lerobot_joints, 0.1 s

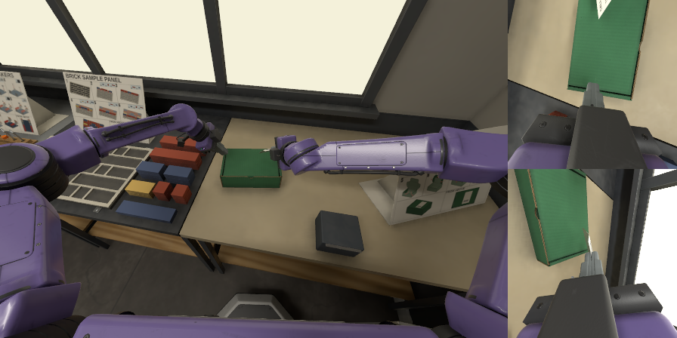R joints 120 35 57 117 -117 -57 14, 580 -61 995, 76 22 -61, 59 16 79, 0. L joints 105 38 65 80 -44 -59 -47, 632 135 931, 23 -44 -87, -97 1 -26, 0. Torso joints 713. Base. Head 2 50. Camera 125 1 1426, 65 2 -76, 3 -100 0
{"right_j1.pos": 120.2, "right_j2.pos": 35.1, "right_j3.pos": 57.4, "right_j4.pos": 116.6, "right_j5.pos": -116.8, "right_j6.pos": -57.2, "right_j7.pos": 14.1, "right_grip.pos": 0, "left_j1.pos": 104.8, "left_j2.pos": 38.3, "left_j3.pos": 65.2, "left_j4.pos": 80.2, "left_j5.pos": -44.4, "left_j6.pos": -59.4, "left_j7.pos": -47.3, "left_grip.pos": 0, "t1.pos": 713.4, "forward.pos": 0.0, "left.pos": 0.0, "turn_left.pos": 0.0, "pan.pos": 1.7, "tilt.pos": 49.7}

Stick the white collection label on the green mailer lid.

{"right_j1.pos": 120.3, "right_j2.pos": 35.3, "right_j3.pos": 57.4, "right_j4.pos": 116.8, "right_j5.pos": -116.8, "right_j6.pos": -57.3, "right_j7.pos": 14.1, "right_grip.pos": 0, "left_j1.pos": 104.9, "left_j2.pos": 38.3, "left_j3.pos": 65.1, "left_j4.pos": 80.4, "left_j5.pos": -44.5, "left_j6.pos": -59.3, "left_j7.pos": -47.2, "left_grip.pos": 0, "t1.pos": 713.3, "forward.pos": -0.1, "left.pos": 0.0, "turn_left.pos": 0.0, "pan.pos": 1.7, "tilt.pos": 49.7}
